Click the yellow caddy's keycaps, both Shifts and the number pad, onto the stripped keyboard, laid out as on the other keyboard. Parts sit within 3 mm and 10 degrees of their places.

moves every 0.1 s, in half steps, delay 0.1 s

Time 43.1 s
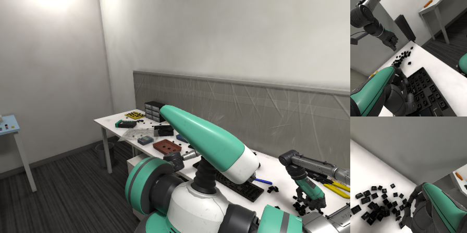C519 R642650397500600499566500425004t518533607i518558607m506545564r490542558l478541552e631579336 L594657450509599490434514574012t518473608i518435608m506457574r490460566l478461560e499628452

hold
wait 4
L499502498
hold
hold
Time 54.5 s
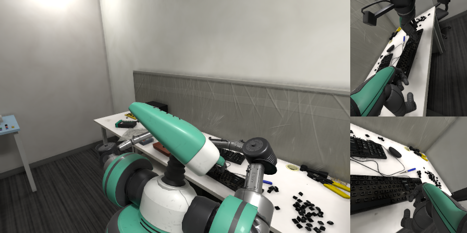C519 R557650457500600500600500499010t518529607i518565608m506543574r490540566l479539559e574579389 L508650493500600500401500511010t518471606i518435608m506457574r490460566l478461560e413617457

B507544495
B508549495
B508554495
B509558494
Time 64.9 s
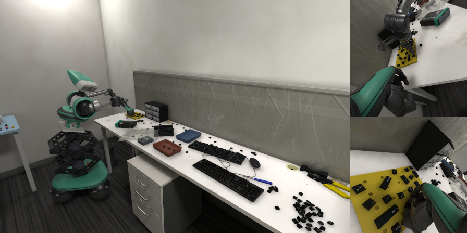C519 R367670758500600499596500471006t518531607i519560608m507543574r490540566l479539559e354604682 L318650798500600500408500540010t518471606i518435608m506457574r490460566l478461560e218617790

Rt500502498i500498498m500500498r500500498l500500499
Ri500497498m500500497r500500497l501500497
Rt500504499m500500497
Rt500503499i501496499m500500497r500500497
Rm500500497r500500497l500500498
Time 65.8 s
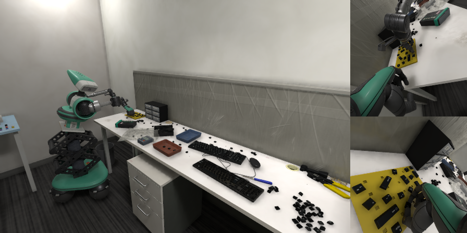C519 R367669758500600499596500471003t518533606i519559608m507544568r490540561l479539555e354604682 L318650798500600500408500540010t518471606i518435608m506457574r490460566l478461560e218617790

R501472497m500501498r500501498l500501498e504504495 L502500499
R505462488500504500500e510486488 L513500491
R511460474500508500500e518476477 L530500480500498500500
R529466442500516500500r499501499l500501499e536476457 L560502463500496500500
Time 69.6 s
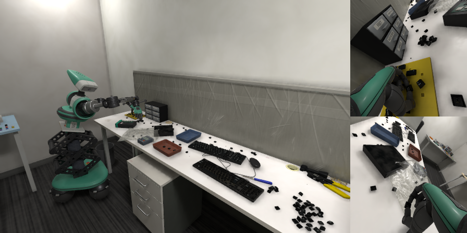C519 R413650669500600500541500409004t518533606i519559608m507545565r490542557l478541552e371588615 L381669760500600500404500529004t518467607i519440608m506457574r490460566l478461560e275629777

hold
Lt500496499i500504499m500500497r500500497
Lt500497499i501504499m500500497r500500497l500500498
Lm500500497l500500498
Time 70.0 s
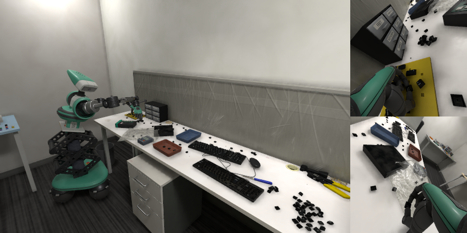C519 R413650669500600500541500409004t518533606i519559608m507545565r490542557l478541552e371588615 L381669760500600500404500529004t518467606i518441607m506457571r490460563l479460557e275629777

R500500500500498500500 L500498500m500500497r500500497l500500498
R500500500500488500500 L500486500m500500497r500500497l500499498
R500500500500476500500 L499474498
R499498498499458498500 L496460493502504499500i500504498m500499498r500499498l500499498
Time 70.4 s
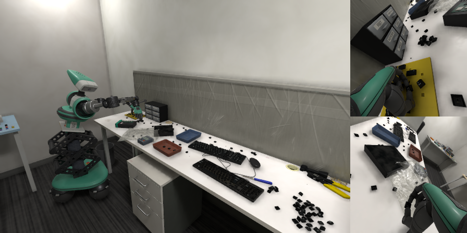C519 R413650669500600500544500410004t518533606i519559608m507545565r490542557l478541552e371588614 L381668760500600500404500529003t518467606i519441608m507457567r490460560l479460554e276629777

R497498499499446498500e487500457 L492454484502512499500
R497498499500452500500 L482452464500530500500
R500498500500466500500 L471454443498550501500m500500499r499498499
R500500500500482500500 L464456426498566501500
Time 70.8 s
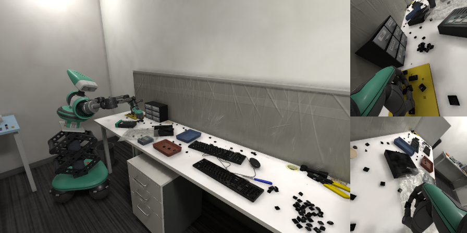C519 R413650669500600500571500429004t518533606i519559608m507545565r490542557l478541552e368588607 L379659756501600501408500539004t518467606i518441608m507456565r490459558l478459552e276626778

L461460419500574500500
L459468420500572500500
L463480427500564500500
L473488447501548502500e522492486
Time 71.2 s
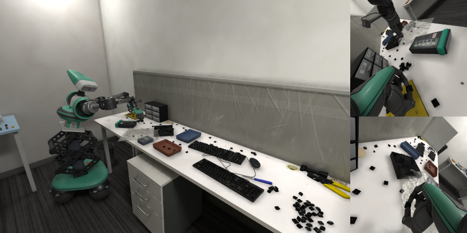C519 R413650669500600500576500435004t518533606i519559608m507545565r490542557l478541552e368589605 L371651740501600500437500578004t518467606i518441608m507456565r490457557l478459552e280625776

R500500500t501502499i501495497r500501500 L484494465499532503500e515492490
L492498484498516501500
hold
hold
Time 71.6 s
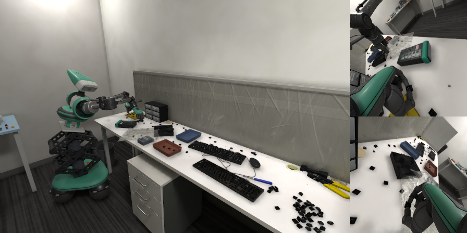C519 R413650669500600500576500435004t518533607i519558607m507545565r490542557l478541552e368589605 L367650732500600500459500591004t518467606i518441608m507456565r490457557l478459552e283624774

hold
hold
B500497500
L500498500 B499493501
B498489501
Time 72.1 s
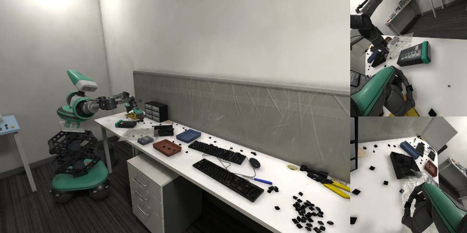C519 R413650669500600500576500435004t519533607i519558607m507545565r490542557l478541552e368589604 L367650732500600500460501591004t518467606i518441608m507456565r490457557l478459552e283624773

B498484501
B498479502
B497475503
B496471503
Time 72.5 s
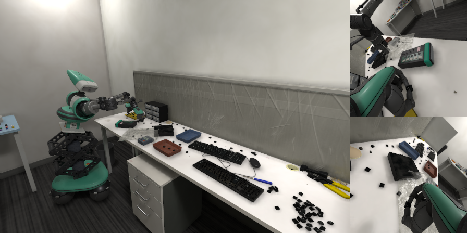C519 R416650664500600500576500435004t519533607i519558607m507545565r490542557l478541552e372589599 L370650727500600500459501591004t518467606i518441608m507456565r490457557l478459552e286624768

B496466503
B495462504
B495458505
B495454505
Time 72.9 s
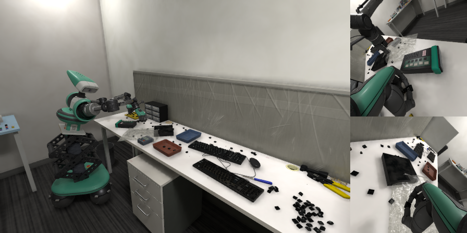C519 R423650654500600500577500436004t519533607i519558607m507545565r490542557l478541552e379589588 L376650716500600500458501591004t518467606i518441608m507456565r490457557l478459552e291624756

B494451505
B493448505
B493445505
B493442506
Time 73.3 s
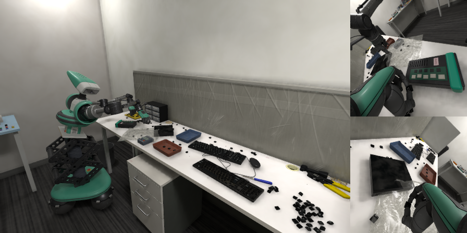C519 R432650640500600500578500437004t519533607i519558607m507545565r490542557l478541552e390589572 L384650702500600500457500590004t518467606i518441608m507456565r490457557l478459552e300624739

B493440506
B493438507
B493437507
B492435507
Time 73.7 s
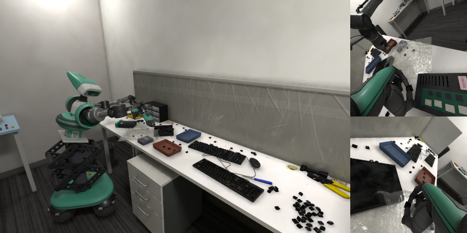C519 R445650622500600500579500438004t519533607i519558607m507545565r490542557l478541552e404589553 L396650683500600500455500590004t518467606i518441608m507456565r490457557l478459552e311624718

B492434506
B492433506
B492433507
B492433507
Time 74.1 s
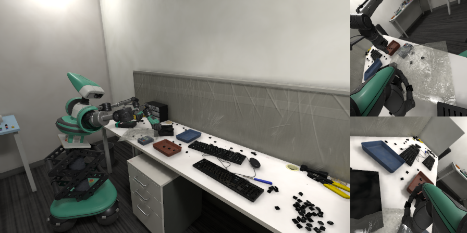C519 R459650602500600500580500440004t519533607i519558607m507545565r490542557l478541552e420589531 L409650661500600500454500589004t518467606i518441608m507456565r490457557l478459552e324624695

B492433507
B492434507
B492435507
L500500500 B492436506
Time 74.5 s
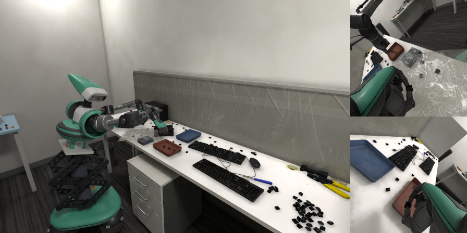C519 R477650578500600500581500442004t519533607i519558607m507545565r490542557l478541552e437589510 L425650637500600500452500588004t518467606i518441608m507456565r490457557l478459552e337624671

B493437506
B493439506
B493442506
B493445506
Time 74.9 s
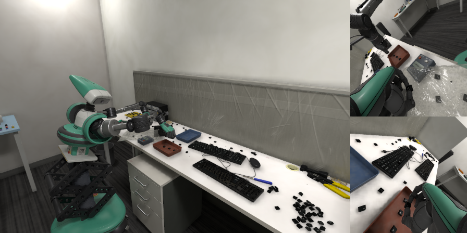C519 R491650559500600500582500443004t519533607i519558607m507545565r490542557l478541552e453589490 L439650617500600500450500587004t518467606i518441608m507456565r490457557l478459552e351624650

B494448506
B494451505
B494454504
B495457504
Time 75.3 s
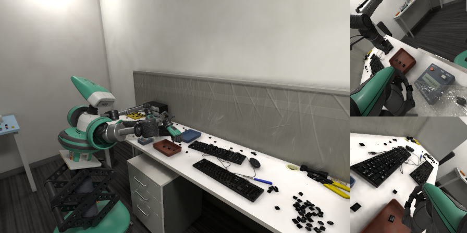C519 R504650544500600500583500445004t519533607i519558607m507545565r490542557l478541552e467589474 L451650601500600500449500586004t518467606i518441608m507456565r490457557l478459552e362624632

B496461504
B496465504
B496470503
B496474503
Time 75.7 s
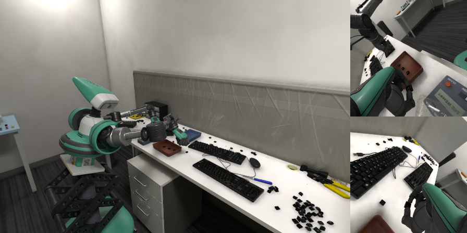C519 R514650532500600500584500446004t519533607i519558607m507545565r490542557l478541552e478589462 L460650588500600500448500585004t518467606i518441608m507456565r490457557l478459552e371624618

B497479502
B498483502
B499488501
B499493501
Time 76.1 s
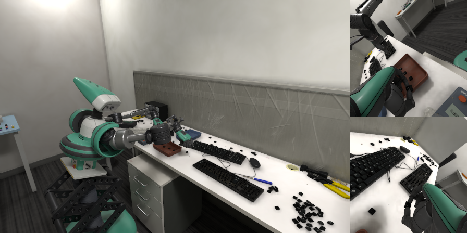C519 R519650525500600500584500446004t519533607i519558607m507545565r490542557l478541552e484589455 L465650581500600500447500585004t518467606i518441608m507456565r490457557l478459552e376624611

B500497500
B500497500
Lt501498499i501505497 B499493501
B498488501
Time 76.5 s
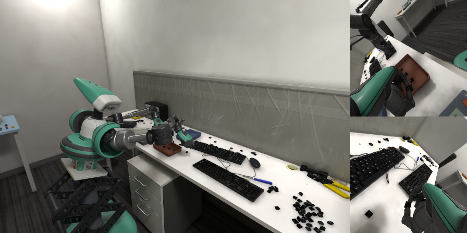C519 R521650524500600500584500446004t519533607i519558607m507545565r490542557l478541552e485589454 L466650580500600500447500585004t518467606i518441608m507456565r490457557l478459552e377624609

Rt499502498i500496498 B498483502
B497478502
B497474503
B496470504
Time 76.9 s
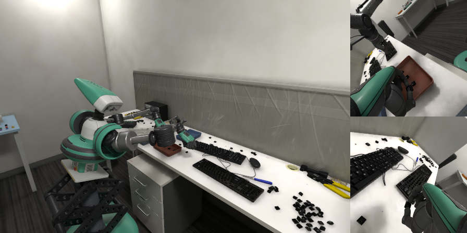C519 R524650520500600500585500447004t518533606i518558607m507545565r490542557l478541552e489589449 L470650575500600500446501584004t519467606i518441607m507456565r490457557l478459552e380624604

B496466504
B495461504
B495458505
B495454506
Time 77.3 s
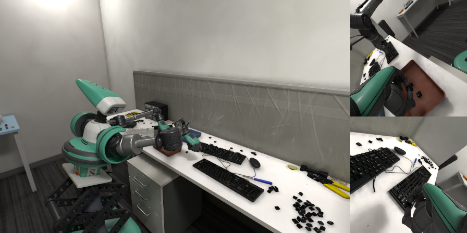C519 R533650510500600500585500448004t518533606i518558607m507545565r490542557l478541552e498589439 L477650565500600500446501584004t519467606i518441607m507456565r490457557l478459552e388624593

B494451506
B494447506
B493445506
B493442506
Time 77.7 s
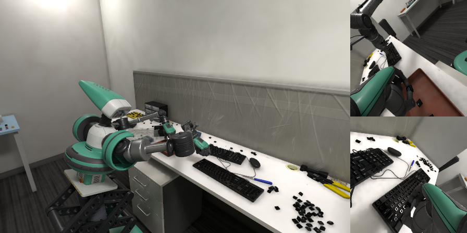C519 R545650497500600500586500449004t518533606i518558607m507545565r490542557l478541552e512589425 L489650551500600500444501583004t519467606i518441607m507456565r490457557l478459552e399624577

B493440507
B493437507
B492436507
B492435508
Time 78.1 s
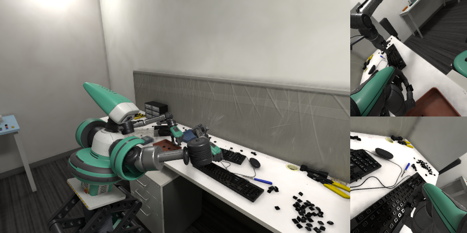C519 R561650480500600500587500451004t518533606i518558607m507545565r490542557l478541552e529589408 L503650533500600500442500582004t519467606i518441607m507456565r490457557l478459552e413624557

B492434508
B492433508
B492433507
B493433508
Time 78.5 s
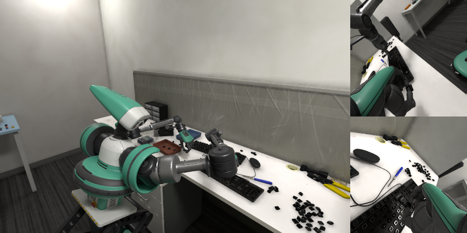C519 R576650465500600500588500453004t518533606i518558607m507545565r490542557l478541552e548589390 L518650516500600500441500581004t519467606i518441607m507456565r490457557l478459552e428624536

B492433508
B492434508
B492435507
B493437507
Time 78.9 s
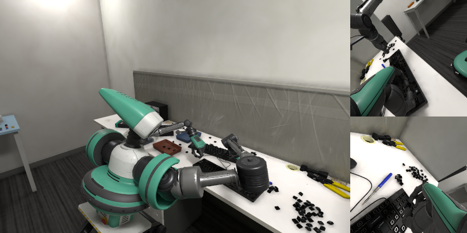C519 R594650447500600500589500455004t518533606i518558607m507545565r490542557l478541552e568589372 L535650498500600500439500579004t519467606i518441607m507456565r490457557l478459552e445624515

B493438507
B493440507
B493443506
B493446506
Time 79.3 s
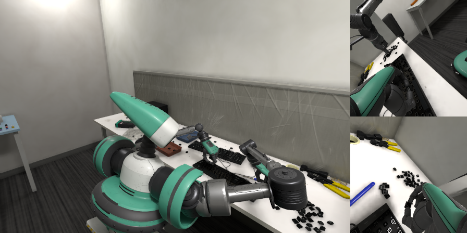C519 R614650429500600500590500457004t518533606i518558607m507545565r490542557l478541552e587589355 L553650478500600500437500578004t519467606i518441607m507456565r490457557l478459552e461624496

Lt499497499i501504498 B494449506
B494451506
B495455505
B495459505
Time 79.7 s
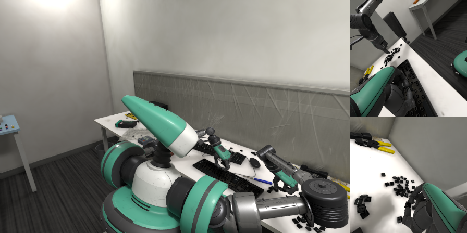C519 R629650416500600500591500458004t518533606i518558607m507545565r490542557l478541552e603589342 L567650464500600500436500577004t518467606i519441607m507456565r490457557l478459552e474624480

B496463504
B496467504
B496471503
B497476503
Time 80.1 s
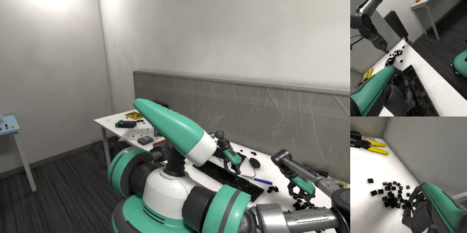C519 R640650407500600500591500460004t518533606i518558607m507545565r490542557l478541552e615589332 L577650454500600500435500576004t517467607i519441607m507456565r490457557l478459552e485624469

B498480502
B498485502
B498490501
B499495501
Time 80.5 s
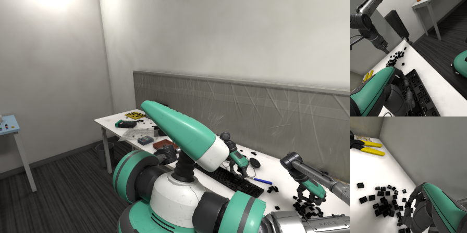C519 R645650402500600500592500460004t518533606i518558607m507545565r490542557l478541552e621589327 L583650449500600500434500575004t517467607i519441607m507456565r490457557l478459552e490624463

hold
hold
hold
hold
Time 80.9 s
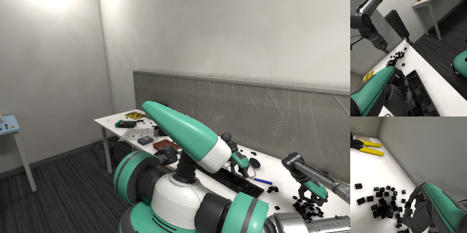C519 R646650401500600500592500460004t518533606i518558607m507545565r490542557l478541552e622589326 L584650448500600500434500575004t517467607i519441607m507456565r490457557l478459552e491624462

hold
R499498498500512500500 L511502503
R497498499500526500500 L526506507500498500500
R496500502500542500500 L548518511500496500500
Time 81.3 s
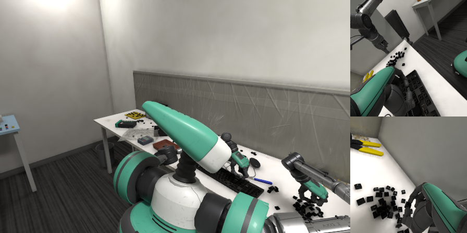C519 R646650401500600500591500458004t518533606i518558607m507545565r490542557l478541552e622589327 L584650448500600500434500575004t517467607i519441607m507456565r490457557l478459552e491624462

R496500502500554500500 L566532516502496499500
R498500501500550500500 L569548516504496500500
R497500499498534501500 L559556515506496499500
R497498499498518501500 L539548507505498497500
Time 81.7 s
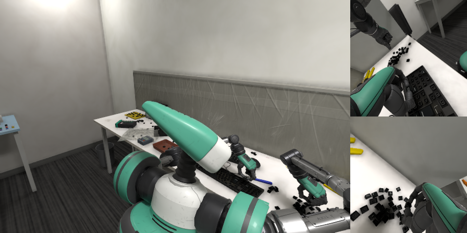C519 R646650401501600500571500430004t518533606i518558607m507545565r490542557l478541552e622589335 L596657451500600500432500573004t517467607i519441607m507456565r490457557l478459552e503623456

Re500496504 L520532503507498496500
L507514501
hold
L500500500
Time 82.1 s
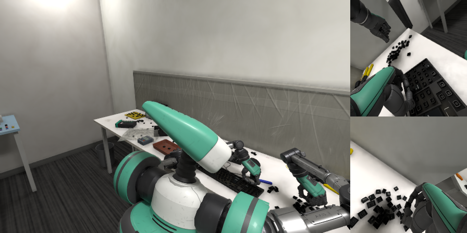C519 R646650401500600500565499424004t518533606i518558607m507545565r490542557l478541552e622589337 L602664452501600504431498572004t517467607i519441607m507456565r490457557l478459552e507624452

hold
L500502500
L498506501501500502500
L496510500504498503500
L497512499
